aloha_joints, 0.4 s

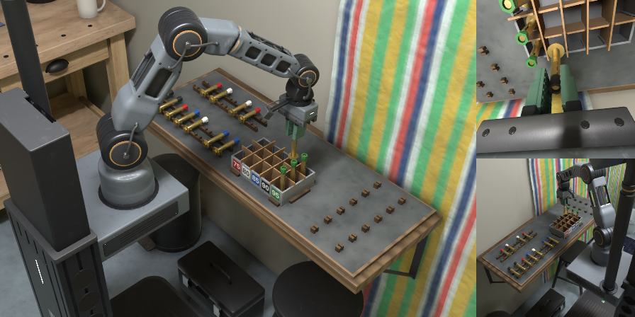R joints 24 25 98 -1 58 -23, 480 -195 179, -4 -1 -100, 2 100 -1, 15. Torso joints 541. Base. Camera -535 -1077 1216, 51 56 -65, 74 -67 1
[0.427, 0.445, 1.707, -0.024, 1.020, -0.396, 0.16, 0.541, 0.000, 0.000, 0.000]

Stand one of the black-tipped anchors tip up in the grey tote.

[0.430, 0.486, 1.743, -0.016, 0.933, -0.402, 0.10, 0.541, 0.000, 0.000, 0.000]
